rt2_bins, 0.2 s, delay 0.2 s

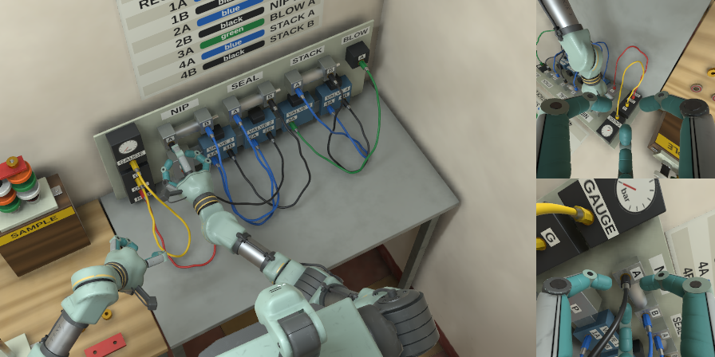R 744 -26 215, 100 8 2, 5 -82 58, 42, tips 0 -29 133, 25 15 132, -25 14 132. L 472 144 289, 46 -46 -76, -54 53 -65, 42, tips 0 29 133, 25 -14 132, -25 -15 133. Base. Camera -254 172 1761, 46 -21 -86, -42 -91 -1

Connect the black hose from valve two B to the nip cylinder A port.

0 113 126 145 130 125 132 180 128 128 128 128 128 128 128 128 128 128 128 128 128 128 128 180 128 128 128 128 128 128 128 128 128 128 128 128
